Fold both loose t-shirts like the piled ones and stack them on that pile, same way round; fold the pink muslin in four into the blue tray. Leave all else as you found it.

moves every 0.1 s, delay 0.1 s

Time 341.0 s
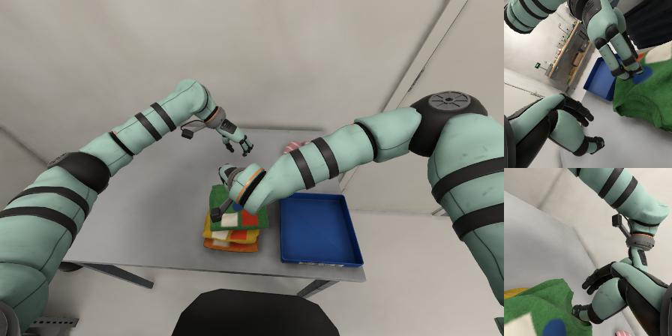C550 R487605321491598517454481587029t512519604i518560605m504560605e571539303 L490602354509598515405504530030t513482604i517440605m503440605e417568303

R518500488501486501500 L479495500496485497500e482504490
R518500488502485501500 L479497500497485498500
R518499490502485502500 L480496501497486499500
R518501490501486502500 L481497500496487498500
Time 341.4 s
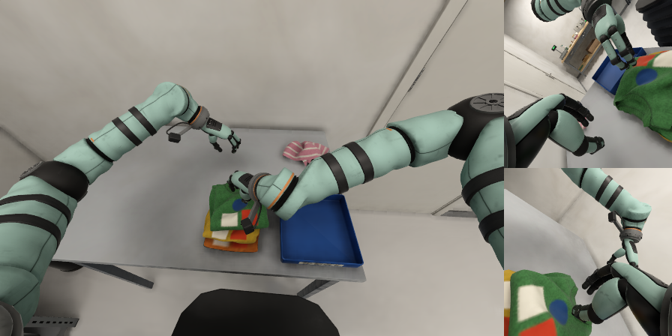C550 R494605316486598517436478574029t512519604i518560605m504560605e584539300 L481600355509599512401508506030t513482604i517440605m503440605e408570299

R518501491502486502500 L481498500496487498500
R517501492502486502500 L482498500497488499500
R517502493501486503500 L482498499497489500500
R516502493502486504500 L482498498497490500500
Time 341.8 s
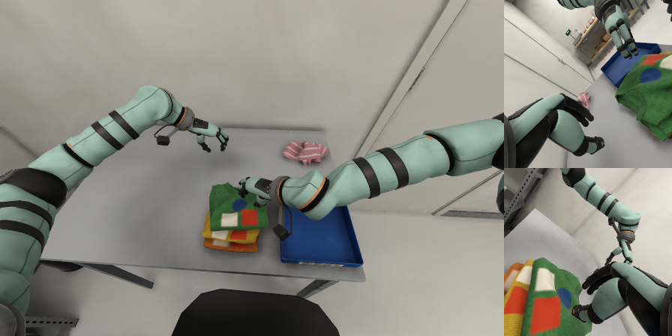C550 R501606313479596516423474558029t512519604i518560605m504560605e596539295 L472600355510599508402511486030t513482604i517440605m503440605e400569294

R516503494502486504500 L483499498497491499500
R517504494502487505500 L484499497497491499500
R517505494501487506500 L484498496497491500500
R517506494501486506500 L484498495497492500500
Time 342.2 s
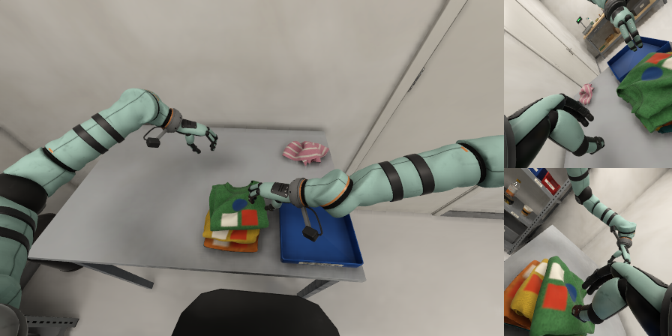C550 R508608310470594514414467539029t512519604i518560605m504560605e607541288 L464600355510599505405511471030t513482604i517440605m503440605e395567290

R517507495502486507500 L484498494497492500500
R517507496502486508500 L483499494497493500500
R516507497501487507500 L485499495498494500500
R513506497501489506500 L488499495498495500500
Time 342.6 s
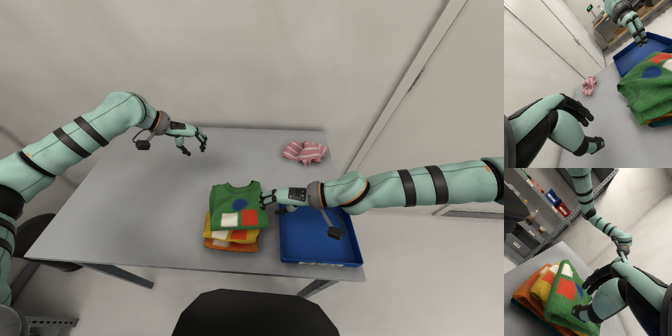C550 R515611308458590509412457519029t512519604i518560605m504560605e615547281 L457600353509600502409509459030t513482604i517440605m503440605e389565285

R510504498501492505500 L491498496498497500500
R507502498500494503500 L494498497499498500500
R504501499 L497499498
L499499498
